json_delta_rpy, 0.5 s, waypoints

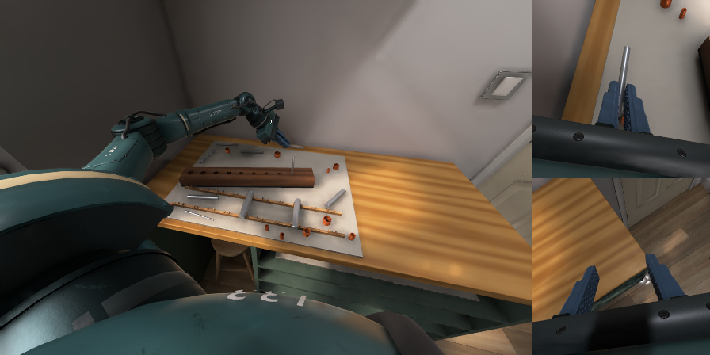R 471 -351 233, 64 -1 -77, 0 -100 1, 60. L 623 320 64, 46 -52 -72, -88 -37 -29, 8. Base. Head 35 42. Camera 98 48 418, 61 42 -67, 57 -82 0

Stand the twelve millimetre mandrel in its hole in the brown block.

{"right": {"position": {"x": -0.2, "y": 0.0, "z": -0.1}}, "left": {"position": {"x": -78.4, "y": -18.9, "z": 33.3}, "rotation": {"roll": 42.2, "pitch": -16.4, "yaw": -21.6}, "grip": 0.00}}
